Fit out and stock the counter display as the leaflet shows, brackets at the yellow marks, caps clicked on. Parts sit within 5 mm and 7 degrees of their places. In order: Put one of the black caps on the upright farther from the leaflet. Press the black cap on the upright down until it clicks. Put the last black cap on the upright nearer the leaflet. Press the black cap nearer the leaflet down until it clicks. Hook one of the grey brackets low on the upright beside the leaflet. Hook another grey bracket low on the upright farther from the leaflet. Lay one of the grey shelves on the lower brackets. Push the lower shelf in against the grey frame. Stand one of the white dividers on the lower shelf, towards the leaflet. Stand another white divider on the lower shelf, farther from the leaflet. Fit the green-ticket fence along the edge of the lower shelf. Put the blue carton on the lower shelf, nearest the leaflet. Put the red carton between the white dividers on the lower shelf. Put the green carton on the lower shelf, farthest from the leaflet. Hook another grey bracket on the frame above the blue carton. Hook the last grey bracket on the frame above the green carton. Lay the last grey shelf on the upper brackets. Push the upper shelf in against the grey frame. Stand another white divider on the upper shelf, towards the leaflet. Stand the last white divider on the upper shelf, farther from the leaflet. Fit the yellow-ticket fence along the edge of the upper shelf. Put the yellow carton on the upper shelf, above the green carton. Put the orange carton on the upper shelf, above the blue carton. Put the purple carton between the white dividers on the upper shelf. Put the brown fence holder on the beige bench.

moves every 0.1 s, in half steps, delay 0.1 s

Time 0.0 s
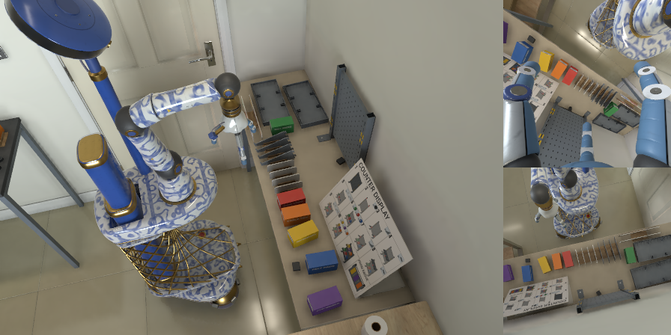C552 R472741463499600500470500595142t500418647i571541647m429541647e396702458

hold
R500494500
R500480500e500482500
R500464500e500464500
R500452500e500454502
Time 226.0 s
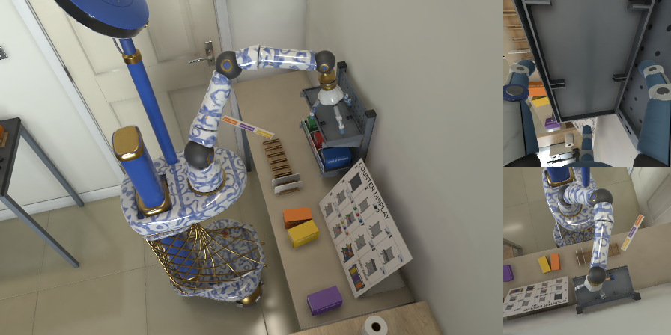C552 R562763511521598493593478469142t500413644i575543644m425543644e469705523

R474456494
R474456494
R474456494t500499500e476486492
R476462494e480490496
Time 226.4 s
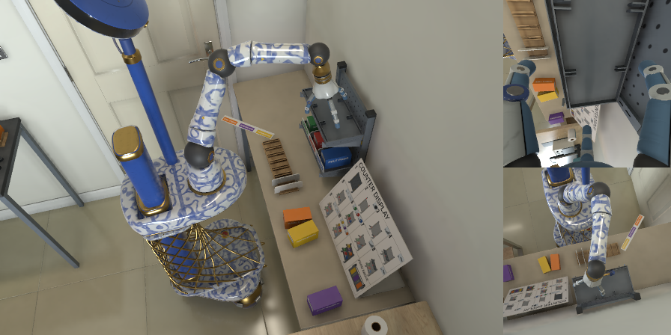C552 R557754509521598493593478469142t500414644i575543644m425543644e463701521

R482470496
R492484498
hold
R500500500
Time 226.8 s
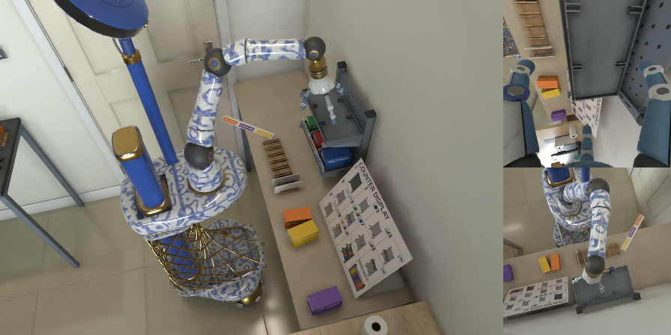C552 R554749509521598494593478469142t500413644i575543644m425543644e460699520

hold
hold
R500502498
R502510496500502502500e506498492
R502520492500502506500e512496484
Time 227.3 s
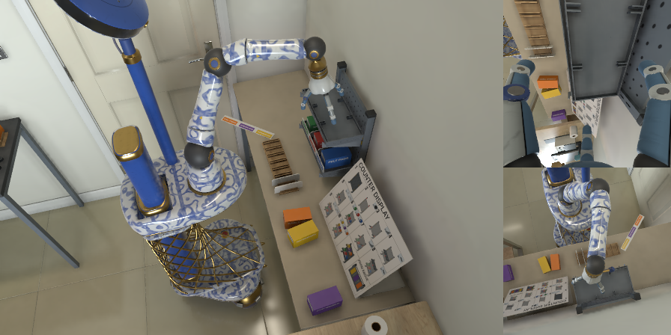C552 R553749509520598493593479469142t500413644i575543644m425543644e460699520

R502528490500502510500e518494476
R502534488500504512500e521492470
R502536488500504512500e523490462
R500532490502502512500e521488456
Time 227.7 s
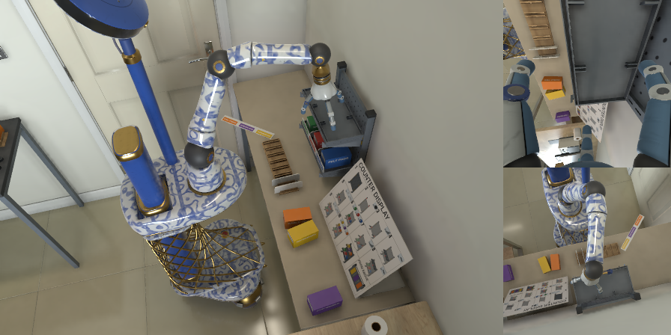C552 R554756507513599493593485467142t500413644i575543644m425543644e463698515

R498526492502502508500e517488452
R498516496502500506500e513486448
R500504500e509486446
R500492504502498498500e503484448
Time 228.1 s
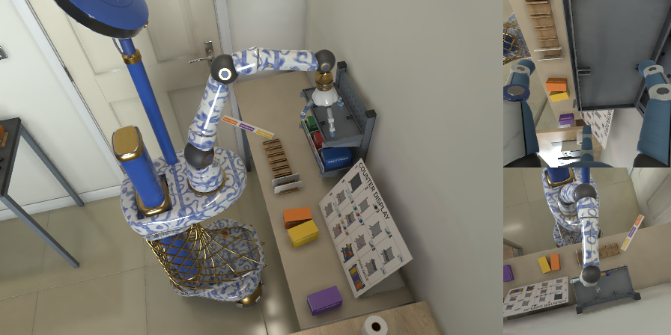C552 R553760505507600494594491466142t500413644i575543644m425543644e467696505

R498482508502498494500e495486452
R498472510500498492500e489486456
R500468512500498490500e487486462
R500466512500498488500e485488468
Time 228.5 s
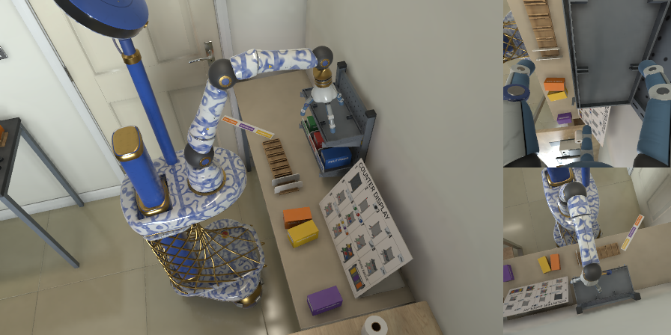C552 R553756507512599494594487467142t500413644i575543644m425543644e467693495

R498468510500498488500e486490474
R498472508500498490500e488494480
R500480506500498494500e492494488
R500488504e496498494
